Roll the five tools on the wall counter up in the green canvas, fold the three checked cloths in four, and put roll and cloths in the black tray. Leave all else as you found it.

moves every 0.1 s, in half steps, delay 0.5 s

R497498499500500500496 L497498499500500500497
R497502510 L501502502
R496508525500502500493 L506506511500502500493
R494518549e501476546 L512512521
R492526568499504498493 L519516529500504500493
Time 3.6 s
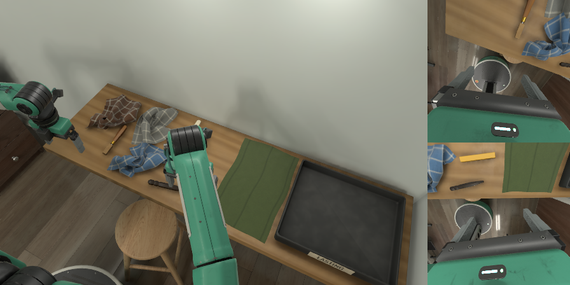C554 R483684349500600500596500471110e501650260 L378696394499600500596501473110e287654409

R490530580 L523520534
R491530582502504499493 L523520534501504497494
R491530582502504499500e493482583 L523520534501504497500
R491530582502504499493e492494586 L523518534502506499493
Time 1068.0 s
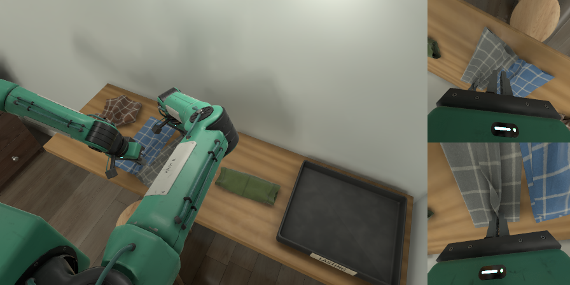C554 R473729426517598499423514562003e498627353 L438717392531593521406527521008e335630397

R499496496501498504500 L529500509497470484500
R499498496500498506500 L529502511495470480500
L530502513495470479500
R499498498501500504500 L532502514495470479500
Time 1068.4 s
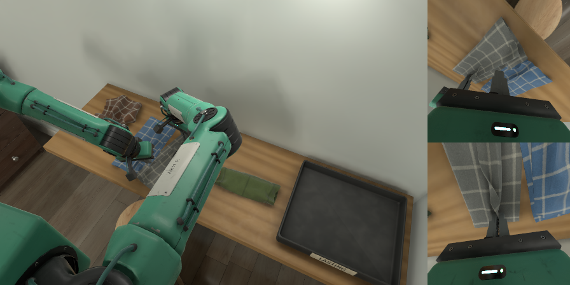C554 R473729426514599500421511561003e500627352 L443717394520593531402521498000e346633397

R499496498502498506500 L532504514495470480500
R499496498502498506500 L532506514495472480500
R499498498502498506500 L536506517496472478500
L533508520495470479500
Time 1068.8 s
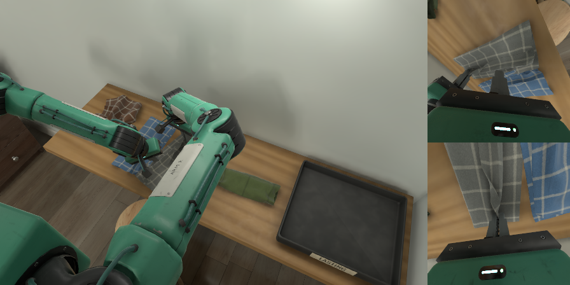C554 R473729426510599500420508560003e502627351 L450717396522592533408531476000e350638395

R501498496501500504500 L533508520495470480500
R499498496501500504500 L530508519496474482500
R499498498501498504500 L527508516497478484500
R499498498501498504500 L520504514498482488500
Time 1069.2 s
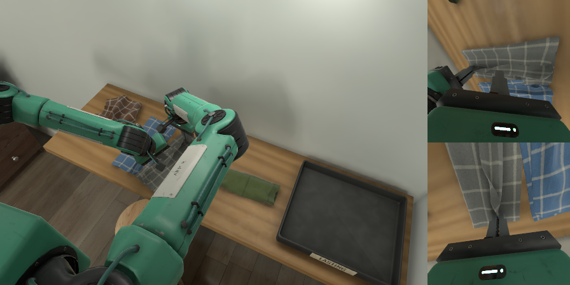C554 R473729426506600502419504559003e504627350 L458719400529589536423544454000e353646392

L513504506499488490500e511508494
L505500502
L500498500
hold
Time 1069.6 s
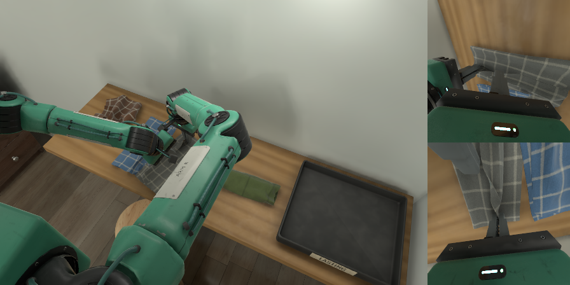C554 R473729426504600502419502559003e505627350 L464721404532587538438550440000e355651390

hold
L506498504504500499500
L513500512505498496500
L519506519508498493500
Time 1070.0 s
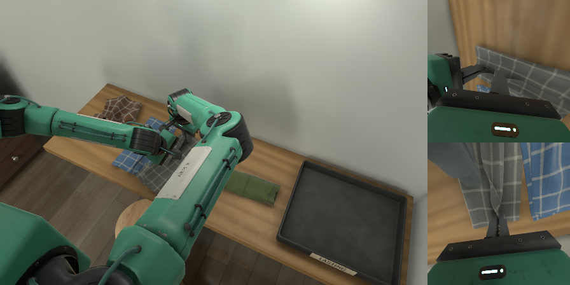C554 R473728426502600503419500558003e506628349 L466722406534585540446553435000e357653388

L522510522511500490500
L519514519513500489500
L514516514511500490500
L507518508510500492500
L502518506507500495500
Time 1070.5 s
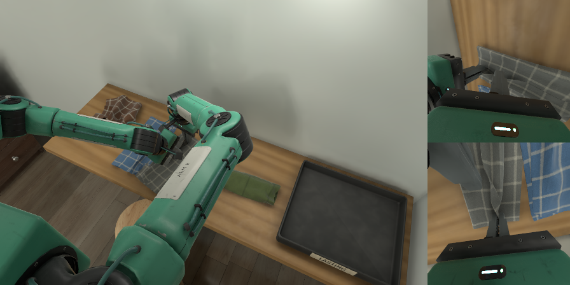C554 R473728426502600503419500558003e506628349 L467722407535584542447555435000e358653388

L501518502503500497500
L498512501
L499506498502500499500
L497500499502500499500
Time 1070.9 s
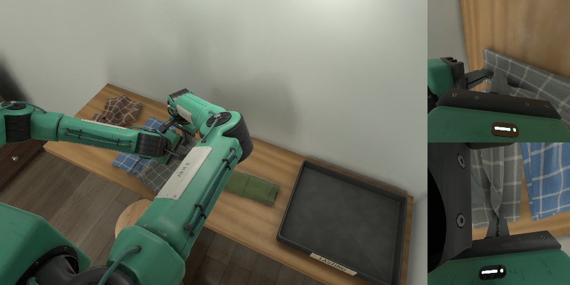C554 R473729426502600503419500558003e506628349 L472725412541578548451563440000e359657386

L499498498
hold
hold
L494498502
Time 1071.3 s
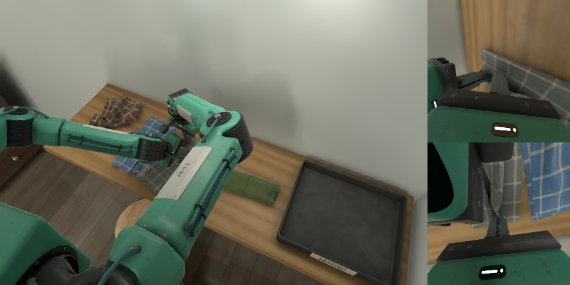C554 R473728426502600503419500558003e506628349 L472729413543575550453566442000e359660384

L491498505
L486498509
L483498512
L481498513
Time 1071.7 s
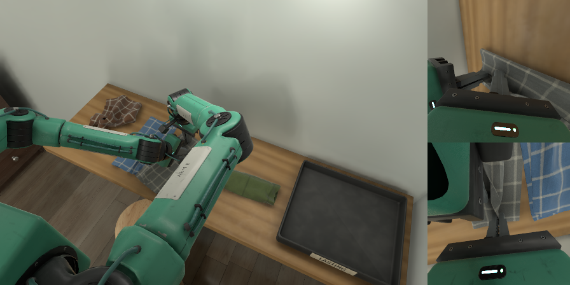C554 R473728426502600503419500558003e506628349 L472729413543575551453567442000e359660384

L481498513
L481498511
L479498512498500501500
L479498512497500503500
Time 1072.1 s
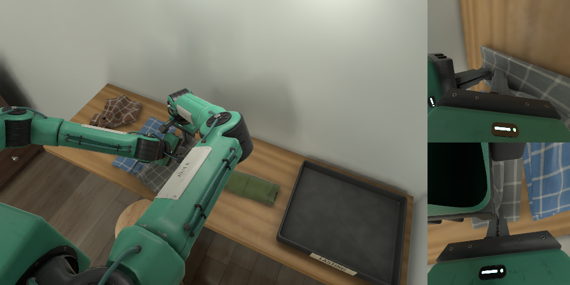C554 R473728426502600503419500558003e506628349 L470730415543575551453567442000e357660384

L479498512
L482498509499500503500
L484498508
L487498507498500501500
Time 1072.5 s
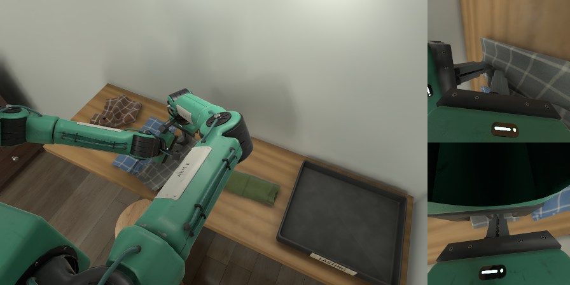C554 R473729426502600503419500558003e506628349 L466730417543575551453567442000e355659385

L491500503
L494498500
hold
L499498498
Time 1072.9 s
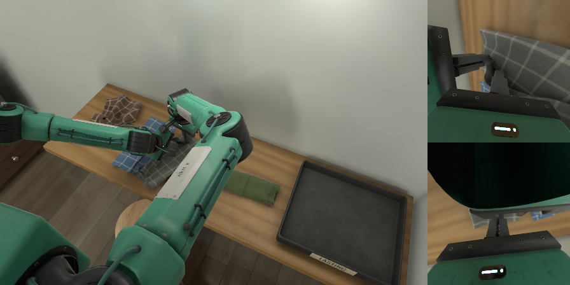C554 R473728426502600503419500558003e506628349 L462729420542576549451565441000e351657386

hold
hold
hold
L495498493494500500500e502490506
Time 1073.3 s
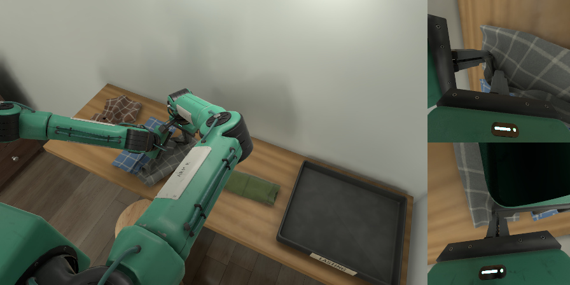C554 R473729426502600503419500558003e506628349 L461730421542577549451564441000e350657387

L493498487487502498500
L490498482478502497500
L486498477471502497500
L485498476469502496500
L486498477469504496500
L488500477470506498500
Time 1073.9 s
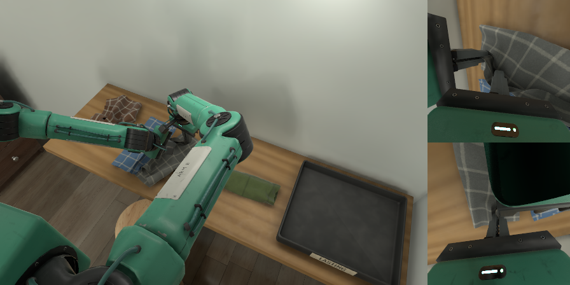C554 R473728426502600503419500558003e506628349 L460730420542578546451562439000e350657387

L487498481470506498500
L489500481470508498500
L489498481470508500500
L489498481470508500500
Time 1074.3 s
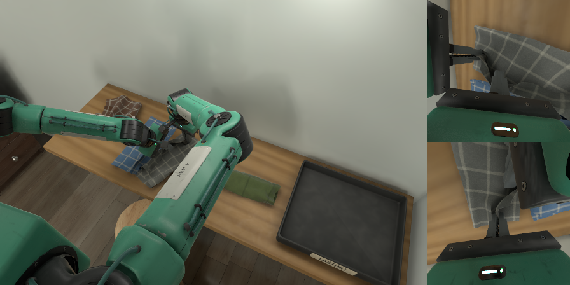C554 R473728426503600503419500558003e506628349 L458730415545585527452548427000e345653389

L488498479470508500500
L486498477472510499500
L486498477475510500500
L483498476479508501500
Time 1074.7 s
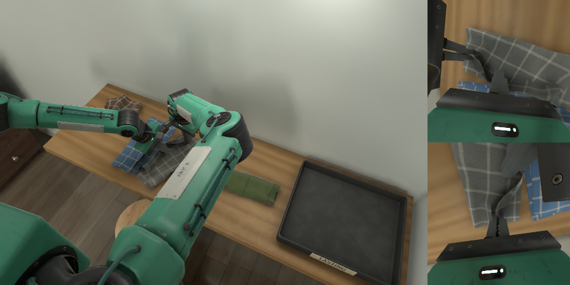C554 R473728426503600503419500558003e506628349 L455730412546588508449534421000e343651390

L483500474481508500500
L483500476483508500500
L485498480485506501500e501504497
L488498483490504501500e502500499
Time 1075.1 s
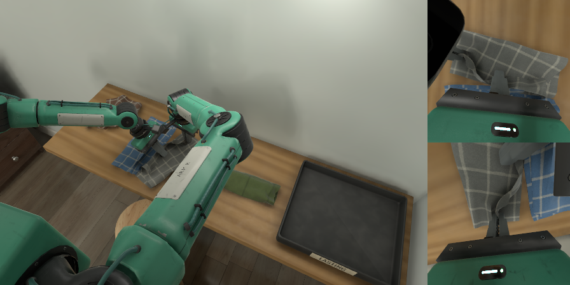C554 R473729426502600503419500558003e506628349 L453730408546588486444517419000e342652389

L491498486492504501500e502502499
hold
hold
R499496498
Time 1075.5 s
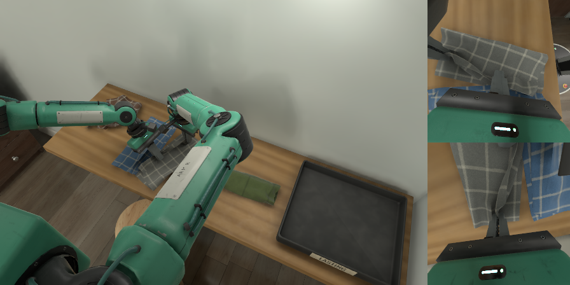C554 R473728426503600503419500558003e506628349 L450730403545585472439507421000e341655388

hold
R499498498500500500506
L501494496503500501500
R497498497500500500507 L501492496503500503500
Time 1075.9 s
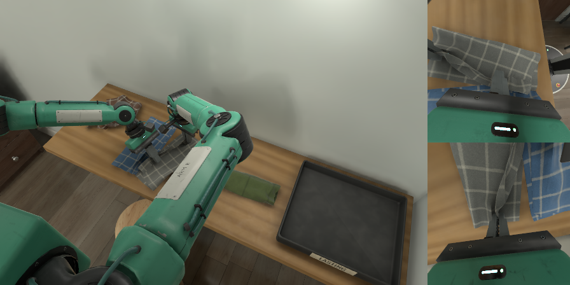C554 R473728426503600503419500558003e506628349 L448730401544583467437502422000e341655388

L501490497503500503500
R497498499500500500507 L503490497503500503500
L502490495503500503500
L502490495503500503500
hold
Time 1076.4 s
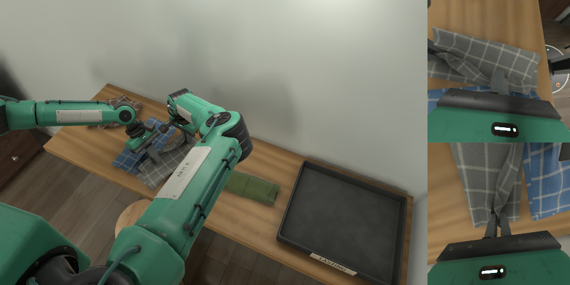C554 R473728426502600503419500558015e506628350 L448729401543584468437503422000e341654389

L499496498501500502500
hold
L499498498
R499496498 L499498496
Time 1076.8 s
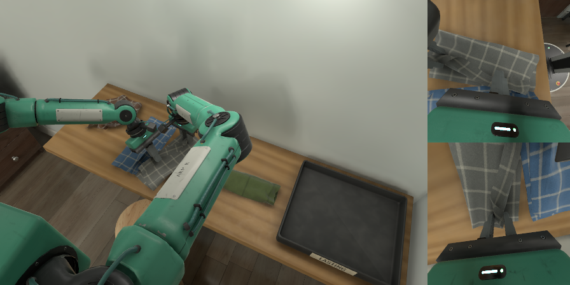C554 R472729426502600503419501558022e505628350 L449728401542586470437503422000e341653389

R496488499 L498490494506500504500
R492478501 L495480493513500512500
R486468503 L493468487519500519500
R486464503 L492462484523498524500
R488466502 L490466484523494524500
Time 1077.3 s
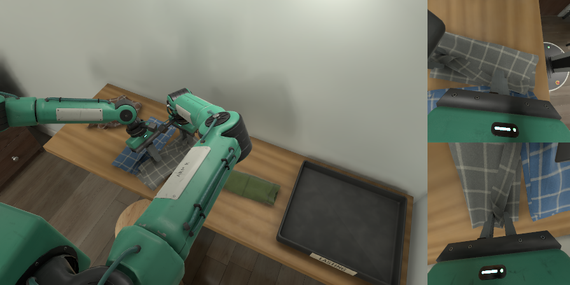C554 R472729426502600503419501558022e505628350 L449728401541586470437503422000e341652390

R492472501500500500496 L489474487521490524500
R496478499501502502500 L486484486511480519500e518474509
R499482498499502503497 L488486485503470514500e508482506
R501484496498504501500 L486488484499464509500e503490503
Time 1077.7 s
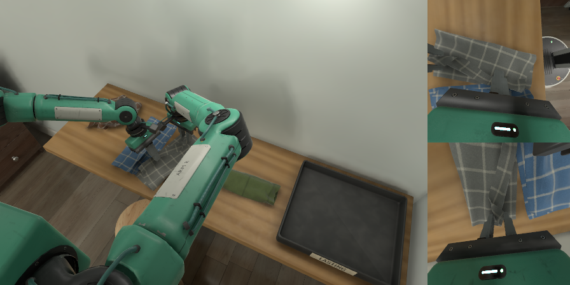C554 R471725427503600503419501558022e505626350 L448724400534591477437504422000e342647392

R500486494500504500496 L485488482499462509500
R500486494500502500500 L485490482499462509500
R502488493498502501500 L485492482499464509500
R501488496 L486492484499464509500
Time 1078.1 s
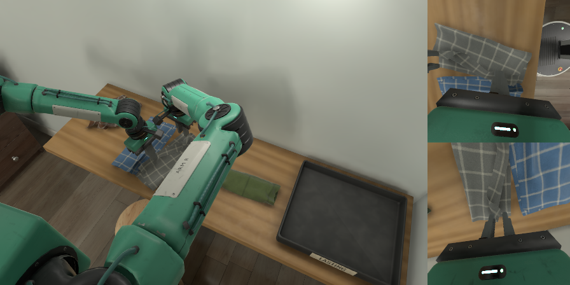C554 R469719427502600503419500559018e506622351 L446719397520598493443505418000e346639395

R500490494498504501496 L484494484498462511500
R500490494 L484494484497462510500
R500490494501502502495 L484494484499464509500
R500492494501502502500 L485496486499464509500
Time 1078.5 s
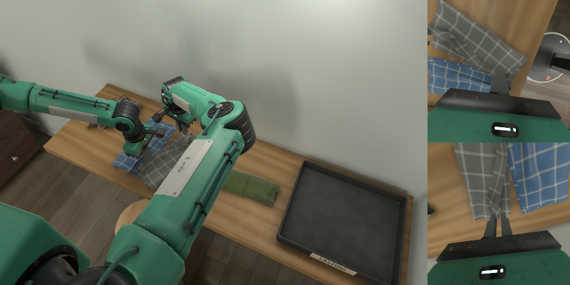C554 R469717427502600502420500560011e507621350 L443717394514599497467502406000e345637396

R500494494498504501500 L486496486499464509500e506500500
R498496494 L488498485499464509500e506500500
R498498494500502500500 L489498487498462507500e506502500
R498498494 L490498489499462504500e499508498
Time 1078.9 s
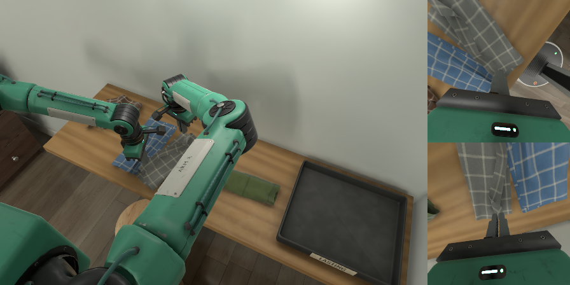C554 R469715426501600500422501562004e508620350 L440715391508600499493499400000e345637395

L490498491501462502500e495508498
R498498494 L492498488500462500500
L492498488500462500500
R498498494 L492498490500462500500
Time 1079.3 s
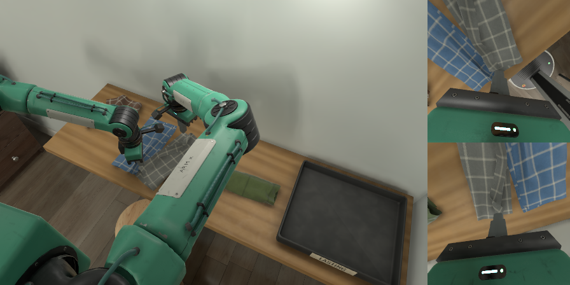C554 R469714425500600500423500564000e508619350 L437715389502600499520499402000e346637395

L493498492500464500500
R499498496 L495500491500466500500
R498498494 L495498493500470500500
L496498495500478500500
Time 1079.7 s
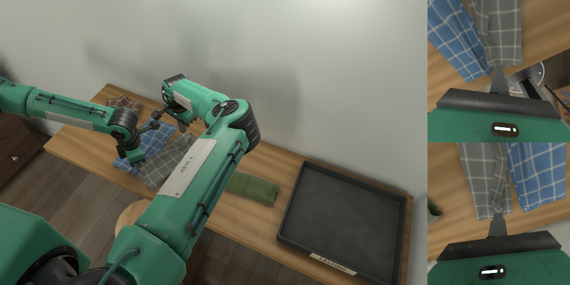C554 R469714425500600500423500564000e509619350 L435715387500600500547499411000e345639395

L496498495500486500500
L498500494500492500500
hold
hold
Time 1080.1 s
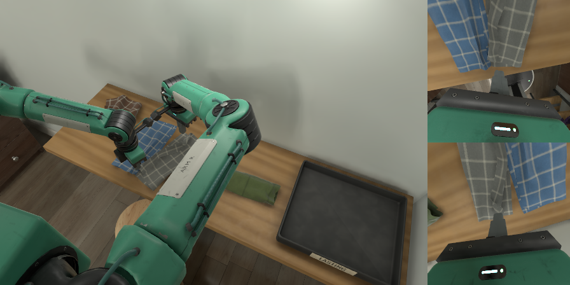C554 R469714424500600500423500564000e509619349 L434715385500600500568500427000e343641394

hold
R497504491501502502500 L503504503
R494512483501502504500 L505510507503502501500
R491520475502502506500e507506495 L508518512505504502500
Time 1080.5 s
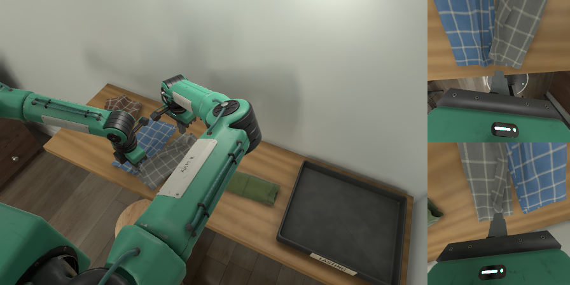C554 R469714424500600500423500564000e509618349 L433715384500600500577500436000e342642394

R489524470502504506500e509508495 L512524515506506504500
R487526469502506506500 L512528517506506504500
R487528469503506508500 L512526517507506502500
R488522472503504508500 L510522518507504502500
R489520474502504506500 L509520514507504502500
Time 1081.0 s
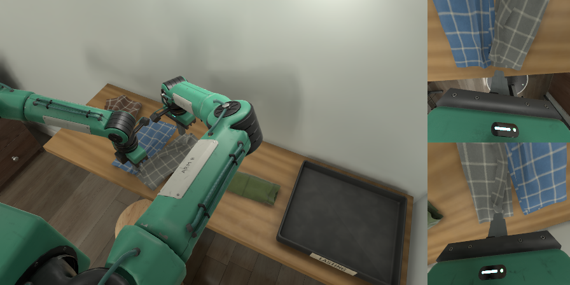C554 R468716422499600501424499565000e511619348 L434717386500600501576501435000e344643393

R491514480 L508516510
R495510485501502502500 L505510507503502501500
R497504492 L501504502
hold
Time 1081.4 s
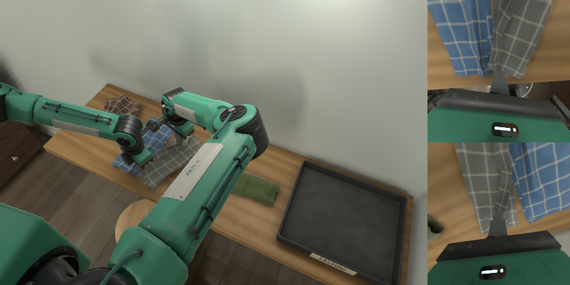C554 R466722416494600502427494568000e515621346 L437722390497600505573505432000e348645393

hold
hold
L499498498
hold
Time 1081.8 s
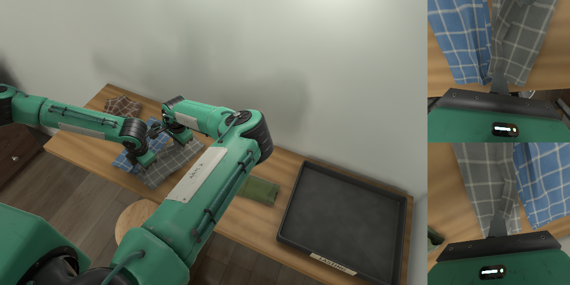C554 R464725413492600503428492569000e516622345 L438726392496600508572508431000e350646392

R499502498 L501502497e506496500
R499508496 L501508496
R499514496 L502514495
R499518496 L502520493
R499516496 L502518493
R499516496 L501516496
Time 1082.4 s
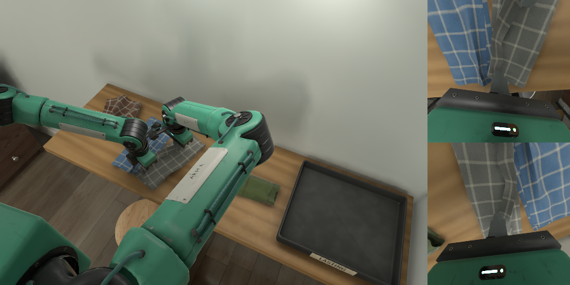C554 R464725413492600503428492569000e516622345 L438726392496600508572508431000e351646392

R499512496 L501510497
R499508496 L501508496
hold
hold
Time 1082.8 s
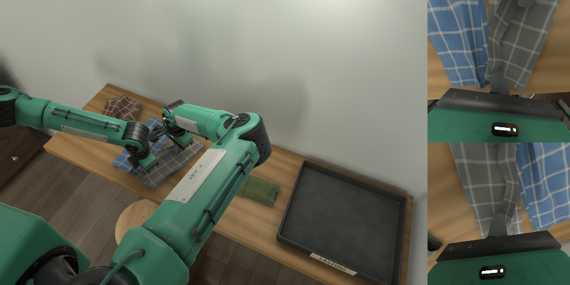C554 R464729412492600503428492569000e515625345 L439730391496600508572508431000e352647391

hold
R499498498497500497512 L501500497496500495512
R497498499494500494520 L502500495493500492520
R498498501494500494500 L502500495494500494500
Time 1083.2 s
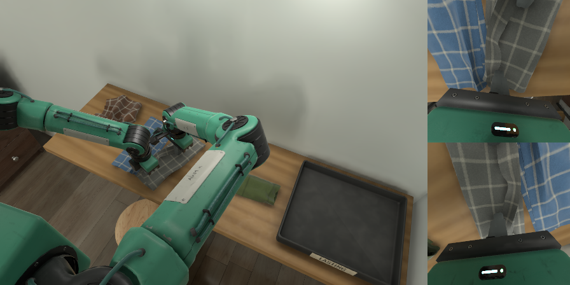C554 R464731412492600503428492569000e514626345 L439732390496600508572508431000e353648391

R497500499496500495528 L501500496497500497508
R499500498
R499498498499500498536 L502500495499500498508
hold
R497498499500500500508 L502500495499500498508
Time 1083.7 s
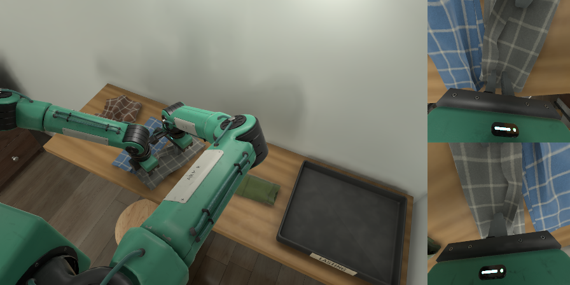C554 R464731412494600501428495569000e513626346 L440732390499600505572505431020e351649391

R497498499500500500500 L502500495
R499500498 L502500495
L502500495497500499500
hold
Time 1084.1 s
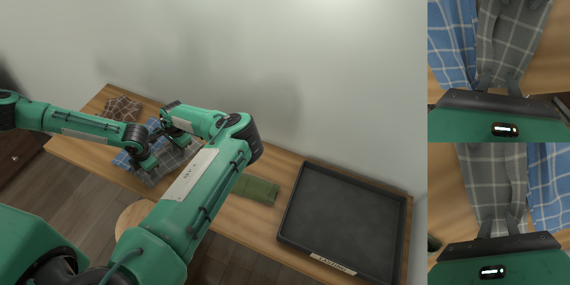C554 R464731412496600499428498569036e511626347 L440732390500600504572502431036e351649391

hold
hold
L499502498503500501500
R499500498501500502500 L499502498503500503500
